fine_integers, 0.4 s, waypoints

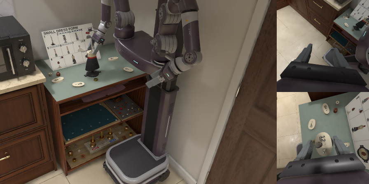R 140 -469 1000, 54 2 -84, 0 -100 -2, 69. L 251 331 1234, 42 -58 -70, -82 -58 -1, 69. Base. Camera 941 1085 1884, -52 -63 -58, -80 59 7
13973,-46888,100027,-29961,43,-8735,6936,25131,33079,123391,23186,-12087,9794,6938,0,0,0

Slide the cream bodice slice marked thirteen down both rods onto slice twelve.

12341,-46856,102161,-29972,-225,-8667,6936,25138,33059,123396,23187,-12090,9799,6938,-20,-2,-1
